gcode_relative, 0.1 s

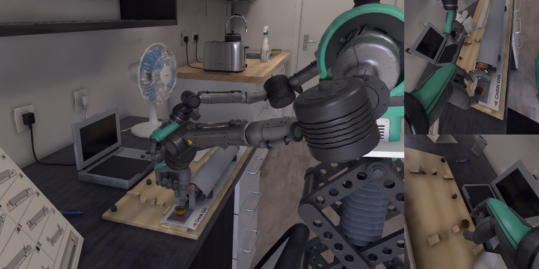R 594 42 52, -2 0 -100, 76 65 -1, 24, tips 15 20 124, 15 74 125, 6 44 74, -10 40 66, -21 39 60. L 428 286 75, -1 0 -100, -63 78 1, 21, tips 15 -22 124, 15 -72 125, 7 -44 74, -10 -40 66, -21 -39 59. Base. Camera 105 990 511, 33 -89 -33, -94 -35 0

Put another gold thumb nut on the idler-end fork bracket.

T1 G91 G1 X-0.2 Y0.9 Z-4.1 A0.0 B0.0 C0.0 S23.3
T2 G91 G1 X0.0 Y0.0 Z0.0 A0.0 B0.0 C0.0 S20.8
